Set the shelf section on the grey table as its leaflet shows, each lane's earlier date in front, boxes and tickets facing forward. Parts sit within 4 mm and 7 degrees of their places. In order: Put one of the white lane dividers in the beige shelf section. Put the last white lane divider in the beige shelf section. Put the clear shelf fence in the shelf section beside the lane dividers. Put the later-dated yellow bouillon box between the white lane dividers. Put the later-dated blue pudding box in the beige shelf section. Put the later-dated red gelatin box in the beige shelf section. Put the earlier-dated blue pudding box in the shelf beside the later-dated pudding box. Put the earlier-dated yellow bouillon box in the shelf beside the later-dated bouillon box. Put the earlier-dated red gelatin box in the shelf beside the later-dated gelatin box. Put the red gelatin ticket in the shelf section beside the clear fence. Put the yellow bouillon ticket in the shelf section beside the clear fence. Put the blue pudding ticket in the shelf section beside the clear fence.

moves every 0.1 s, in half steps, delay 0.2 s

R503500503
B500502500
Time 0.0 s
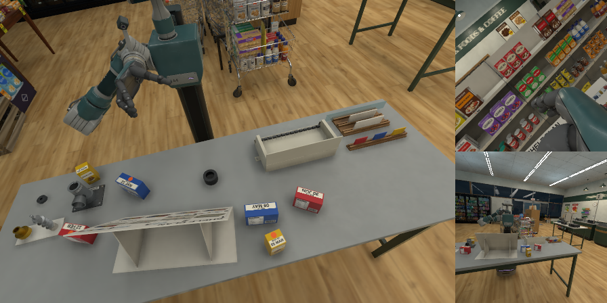C551 R440576363578515440439496421096t515488623i521606624m504606625r487607622l472604602e355620395

B498506501
R503498503 B497512501
B495519502
B493527502
B491533503
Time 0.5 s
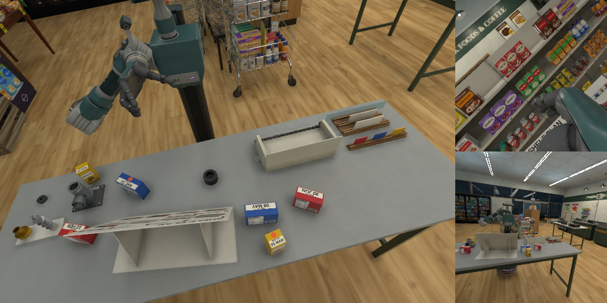C551 R443576364578515440440496420096t515488623i521606624m504606625r487607622l472604602e357620396

B489539504
B488544505
B487549505
B486554505
B484559506
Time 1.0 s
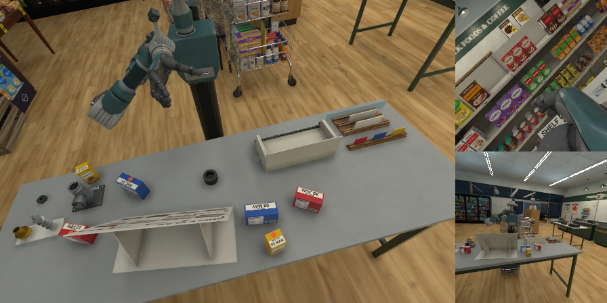C551 R463576370579515441441496420096t515488623i521606624m504606625r487607622l472604602e375620401

B483563506
B482567507
B482570507
B481572507
B480574507
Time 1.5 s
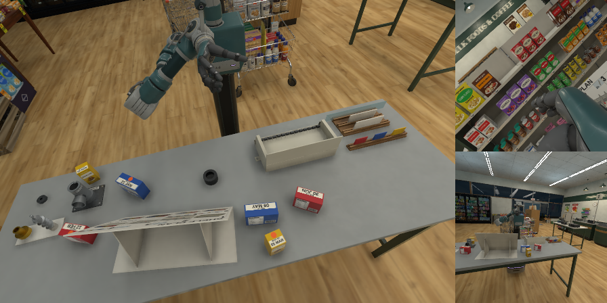C551 R496576382580515442442496418096t515488623i521606624m504606625r487607622l472604602e406620410

B479576507
B479577508
B479577508
B480576508
B480576507
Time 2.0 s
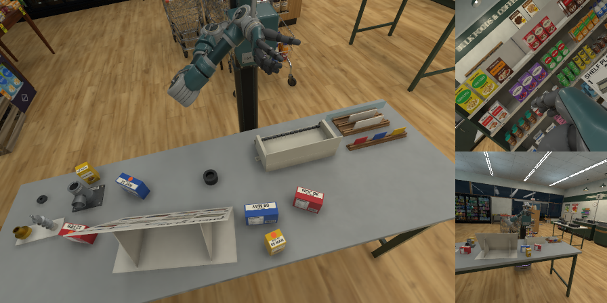C551 R535576398582515444444496417096t515488623i521606624m504606625r487607622l472604602e444620423

B480574507
B480572507
B481569507
B482567507
B483563506
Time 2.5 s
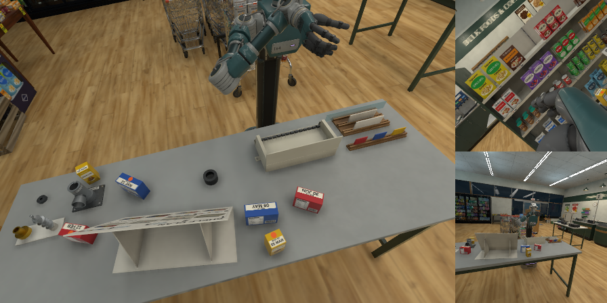C551 R574576414583515447447496416096t515488623i521606624m504606625r487607622l472604602e482620437

B484559506
B486554505
B487549505
B489544504
B490538504
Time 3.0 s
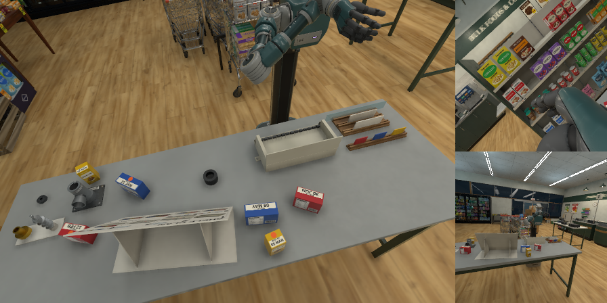C551 R604576428584515448448496415096t515488623i521606624m504606625r487607622l472604602e513620450

B492532503
B493526503
B495519502
B497513501
hold
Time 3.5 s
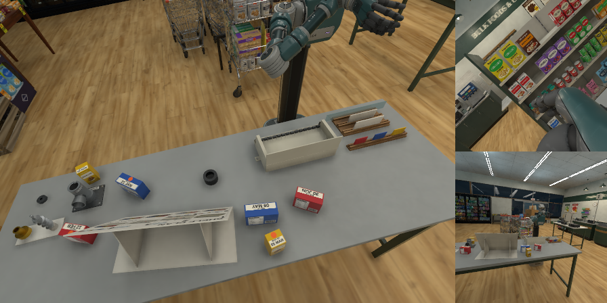C551 R622576436585515449449496414096t515488623i521606624m504606625r487607622l472604602e532620457

hold
hold
hold
hold
hold
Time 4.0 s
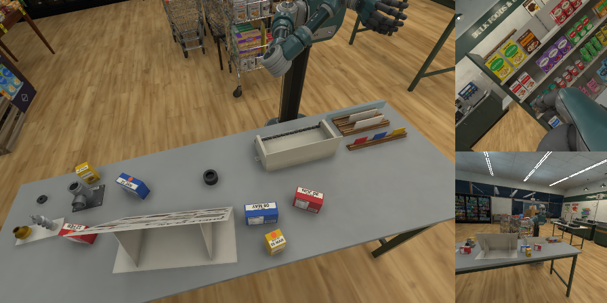C551 R623576436585515449449496414096t515488623i521606624m504606625r487607622l472604602e535620459

hold
hold
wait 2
Ri501500500m501500500r500484501l500495502
Ri502500500r500456492l502471507
Rm502500500r502437465l506442492
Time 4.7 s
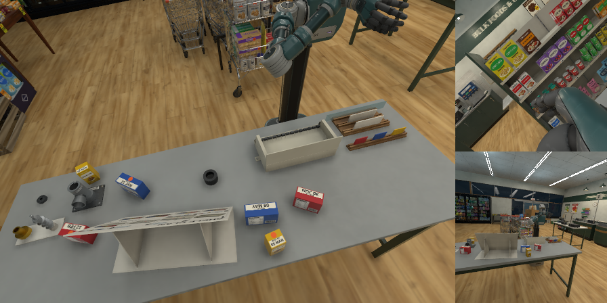C551 R624576436585515449449496414096t515488623i521606624m504606625r487607622l472604602e535620458

Ri502500500r503451448l507441464
Rr502477457l505465455
Rl501492465
Rl500500488
Rr500500498l501500498
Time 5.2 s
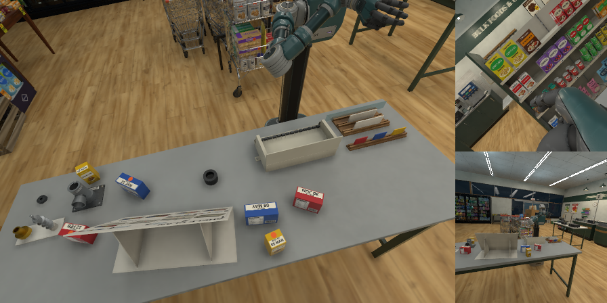C551 R624576436585515449449496414096t515488623i524605624m506606625r490540575l479538575e535620458

R508504502501500504500r500501496l501500498
R524518497504498514500
R547540492507494530500r500500498l500500498
R572568485509488549500r500500499l500500499
R587596484512484567500e545474489
